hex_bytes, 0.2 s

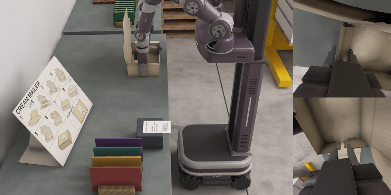R -37 1023 1968, 0 100 1, -100 0 5, 31. L -48 1076 1737, 0 100 -1, 4 1 100, 40. Base. Camera 1103, -2 58 81, 100 3 0

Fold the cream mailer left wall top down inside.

800800800800800800A278017CB823859803804AE7800800800
